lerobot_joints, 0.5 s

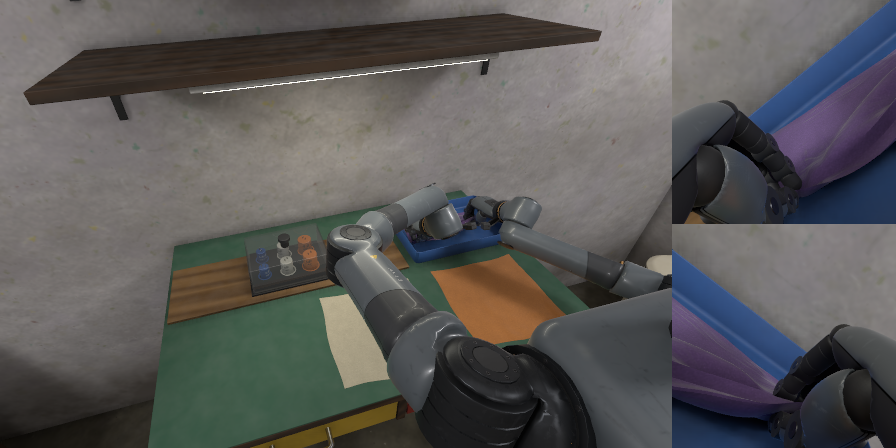R joints 28 40 -35 90 8 -47 51, 715 -226 25, 35 1 -94, 94 0 35, 0, tips 17 43 121, 24 57 124, 6 55 123, -14 43 57. L joints 79 29 -80 70 -142 57 -104, 688 -34 25, 21 -1 -98, -98 0 -21, 0, tips 16 -44 121, 24 -56 125, 6 -53 123, -14 -43 57. Torso joints 587. Base. Camera -55 386 715, 78 -18 -61, -25 -97 -4
{"right_j1.pos": 28.3, "right_j2.pos": 39.9, "right_j3.pos": -35.4, "right_j4.pos": 90.2, "right_j5.pos": 8.1, "right_j6.pos": -47.0, "right_j7.pos": 50.9, "right_grip.pos": 0, "right_thumb_x.pos": 17.1, "right_thumb_y.pos": 43.4, "right_thumb_z.pos": 121.3, "right_index_x.pos": 24.4, "right_index_y.pos": 56.5, "right_index_z.pos": 124.3, "right_middle_x.pos": 5.6, "right_middle_y.pos": 54.5, "right_middle_z.pos": 122.6, "right_ring_x.pos": -13.5, "right_ring_y.pos": 42.6, "right_ring_z.pos": 56.5, "left_j1.pos": 79.0, "left_j2.pos": 28.8, "left_j3.pos": -80.4, "left_j4.pos": 70.1, "left_j5.pos": -141.7, "left_j6.pos": 57.0, "left_j7.pos": -103.9, "left_grip.pos": 0, "left_thumb_x.pos": 16.5, "left_thumb_y.pos": -44.1, "left_thumb_z.pos": 121.0, "left_index_x.pos": 24.3, "left_index_y.pos": -55.7, "left_index_z.pos": 124.5, "left_middle_x.pos": 5.6, "left_middle_y.pos": -53.1, "left_middle_z.pos": 122.6, "left_ring_x.pos": -13.5, "left_ring_y.pos": -42.5, "left_ring_z.pos": 56.5, "t1.pos": 586.5, "forward.pos": 0.0, "left.pos": 0.0, "turn_left.pos": 0.0}

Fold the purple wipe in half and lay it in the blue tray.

{"right_j1.pos": 28.1, "right_j2.pos": 39.9, "right_j3.pos": -35.4, "right_j4.pos": 90.3, "right_j5.pos": 7.9, "right_j6.pos": -46.9, "right_j7.pos": 50.9, "right_grip.pos": 0, "right_thumb_x.pos": 17.1, "right_thumb_y.pos": 42.5, "right_thumb_z.pos": 121.3, "right_index_x.pos": 24.4, "right_index_y.pos": 56.6, "right_index_z.pos": 123.4, "right_middle_x.pos": 5.6, "right_middle_y.pos": 56.6, "right_middle_z.pos": 122.6, "right_ring_x.pos": -13.5, "right_ring_y.pos": 40.6, "right_ring_z.pos": 62.6, "left_j1.pos": 78.9, "left_j2.pos": 28.8, "left_j3.pos": -80.5, "left_j4.pos": 70.3, "left_j5.pos": -141.7, "left_j6.pos": 57.1, "left_j7.pos": -103.8, "left_grip.pos": 0, "left_thumb_x.pos": 17.5, "left_thumb_y.pos": -42.1, "left_thumb_z.pos": 121.0, "left_index_x.pos": 24.3, "left_index_y.pos": -54.7, "left_index_z.pos": 123.5, "left_middle_x.pos": 5.6, "left_middle_y.pos": -55.1, "left_middle_z.pos": 122.6, "left_ring_x.pos": -13.5, "left_ring_y.pos": -40.5, "left_ring_z.pos": 62.5, "t1.pos": 586.5, "forward.pos": 0.0, "left.pos": 0.0, "turn_left.pos": 0.0}
